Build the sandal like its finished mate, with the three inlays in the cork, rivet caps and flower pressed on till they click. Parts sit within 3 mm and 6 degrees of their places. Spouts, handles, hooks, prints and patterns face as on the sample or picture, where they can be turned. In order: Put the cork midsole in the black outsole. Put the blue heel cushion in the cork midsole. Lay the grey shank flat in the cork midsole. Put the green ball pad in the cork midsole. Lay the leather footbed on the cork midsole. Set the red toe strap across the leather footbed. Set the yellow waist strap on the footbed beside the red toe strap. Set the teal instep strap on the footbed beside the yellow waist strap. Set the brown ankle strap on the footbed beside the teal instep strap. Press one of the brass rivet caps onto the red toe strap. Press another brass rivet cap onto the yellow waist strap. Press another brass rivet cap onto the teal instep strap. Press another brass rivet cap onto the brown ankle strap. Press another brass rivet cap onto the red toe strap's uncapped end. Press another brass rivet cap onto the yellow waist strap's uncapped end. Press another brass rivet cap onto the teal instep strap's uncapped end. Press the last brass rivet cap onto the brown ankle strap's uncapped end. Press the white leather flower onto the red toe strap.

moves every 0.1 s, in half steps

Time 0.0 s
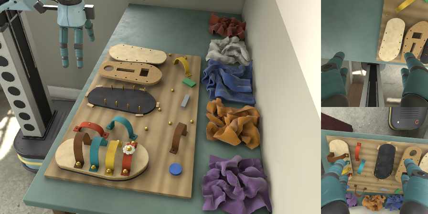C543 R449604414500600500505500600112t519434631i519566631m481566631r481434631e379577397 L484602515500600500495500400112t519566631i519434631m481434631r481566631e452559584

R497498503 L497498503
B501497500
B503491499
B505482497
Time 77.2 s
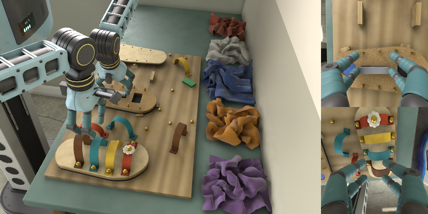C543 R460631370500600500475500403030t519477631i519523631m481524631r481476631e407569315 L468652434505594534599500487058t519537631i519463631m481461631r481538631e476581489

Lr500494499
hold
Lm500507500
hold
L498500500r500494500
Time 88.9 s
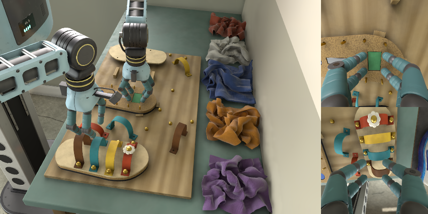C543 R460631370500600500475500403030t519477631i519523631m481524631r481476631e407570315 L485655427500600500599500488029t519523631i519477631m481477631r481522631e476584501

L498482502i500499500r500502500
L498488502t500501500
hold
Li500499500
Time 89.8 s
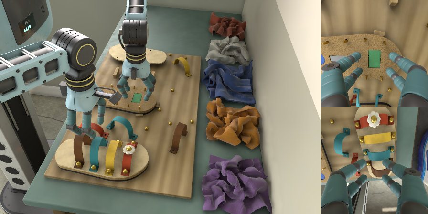C543 R460631370500600500475500403030t519477631i519523631m481524631r481476631e407570315 L485653427500600500599500488064t519541631i519461631m481461631r481539631e476583502

Lt500528500i500469500m500469500r500531500
Li500478499m500478499r500522499
Lt500509499m500489499
Lt500504500
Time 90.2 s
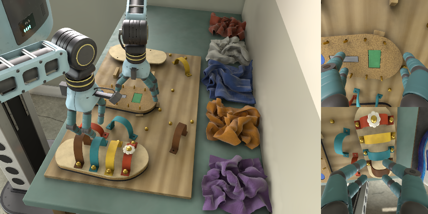C543 R460631370500600500475500403030t519477631i519523631m481524631r481476631e407570315 L485653427500600500599500488112t519565631i519434631m481435631r481565631e476583502

Li500499500
L497492510500494500500
L499480524500482500500
L501472548500466500500
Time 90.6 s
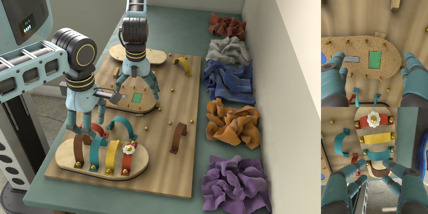C543 R460631370500600500475500403030t519477631i519523631m481524631r481476631e407570315 L486651429500600500600500493112t519566631i519434631m481434631r481566631e476583503

L502468574500448500500
L503470596500434500500
L505472606500426500500
L503476613500422500500
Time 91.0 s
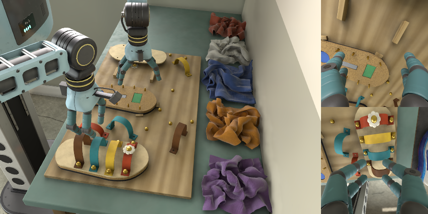C543 R460631370500600500475500403030t519477631i519523631m481524631r481476631e407570315 L486646444500600500596500529112t519566631i519434631m481434631r481566631e474581516

L504482615500422502500
L504490617500422502500
L504496619500422502500e447492596
L504502619502420500500
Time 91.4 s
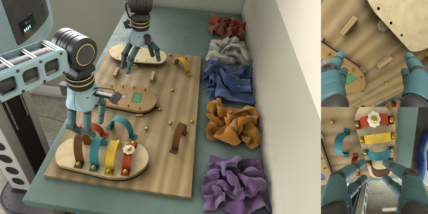C543 R460631370500600500475500403030t519477631i519523631m481524631r481476631e407570315 L487645462500600499574501567112t519566631i519434631m481434631r481566631e467579533

L504508617502420500500
L504512615502422500500
L503516613500424502500
L502518603500430502500
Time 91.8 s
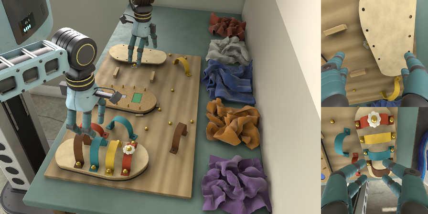C543 R460631370500600500475500403030t519477631i519523631m481524631r481476631e407569315 L488647481500600499539501592112t519566631i519434631m481434631r481566631e456580547

L502516589500440500500
L501512563502458500500
L499506536502476500500
hold
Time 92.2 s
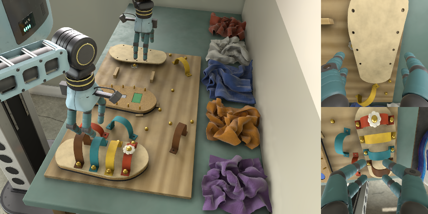C543 R460631370500600500475500403030t519477631i519523631m481524631r481476631e407569315 L488649491500600500517500599112t519566631i519434631m481434631r481566631e448580554

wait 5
L498498498
hold
hold
hold
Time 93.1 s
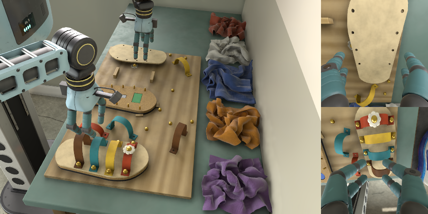C543 R460631370500600500475500403030t519477631i519523631m481524631r481476631e407569315 L488649491500600500516500599112t519566631i519434631m481434631r481566631e447580554

L500508500
L500516500
L500524500
L500528500
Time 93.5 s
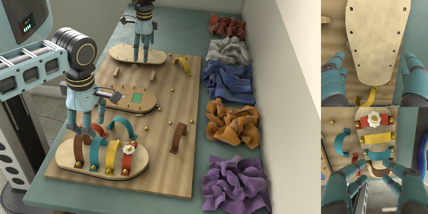C543 R460631370500600500475500403030t519477631i519523631m481524631r481476631e407569315 L489651491500600500516500599112t519566631i519434631m481434631r481566631e448581554

L498528500
L498526500
L498520500
L498516500
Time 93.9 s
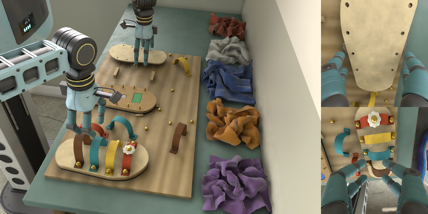C543 R460631370500600500475500403030t519477631i519523631m481524631r481476631e407569315 L489656491500600500516500599112t519566631i519434631m481434631r481566631e448582553

hold
hold
hold
hold
Lt500488499i500512500m500513500r500487500
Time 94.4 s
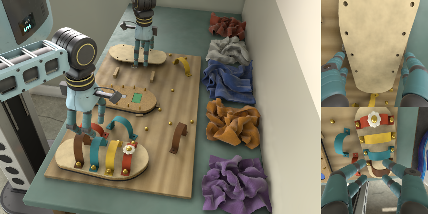C543 R460631370500600500475500403030t519477631i519523631m481524631r481476631e407569315 L489656491500600500516500599112t519566631i519435631m481434631r481566631e449583553

Lt500488499
Lt500489500i500511500m500512500r500488500
Lt500498501i500505502m500502501r500498501
Lt500491503i500516504m500512503r500489503
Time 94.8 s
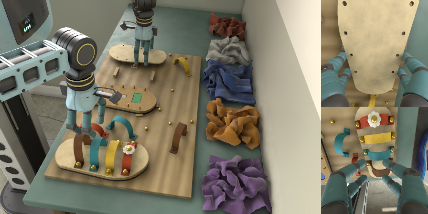C543 R460631370500600500475500403030t519477631i519523631m481524631r481476631e407569315 L489657491500600500516500599103t519559631i519440631m481443631r481556631e449583553

Lt500484503i500527504m500523503r500478503
L498492498500502500500t500481503i500529503m500525502r500475502
L497478496500506500500m500524502r500476502
L494472487500520500500
